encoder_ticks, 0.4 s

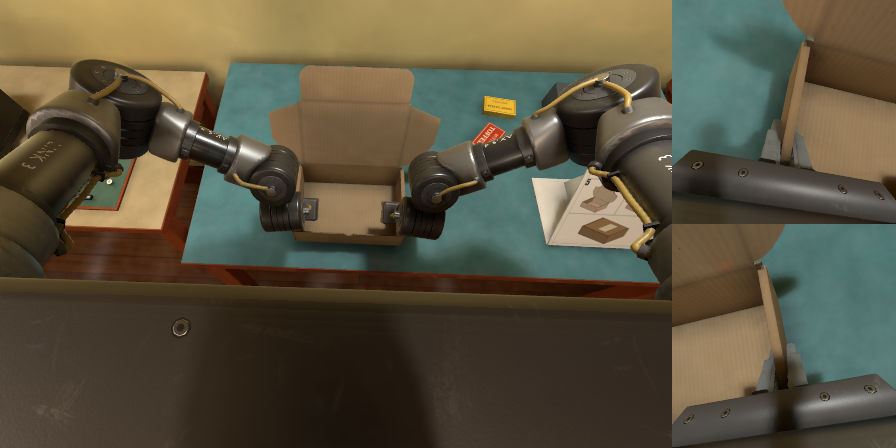R joints 71 16 -125 104 -51 -57 -6, 461 -143 37, 50 -1 -87, -1 -100 0, 10. L joints 69 12 -121 101 -55 -57 -6, 465 107 36, 50 0 -86, -1 -100 -1, 10. Torso joints 874. Base. Camera 106 2 747, 40 1 -91, 3 -100 0
2852,2226,623,3234,1466,1397,1983,10,2828,2183,672,3192,1419,1402,1979,10,874,0,0,2048

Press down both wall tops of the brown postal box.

2829,2231,623,3202,1516,1397,1924,7,2817,2186,651,3164,1492,1407,1922,7,873,0,0,2048
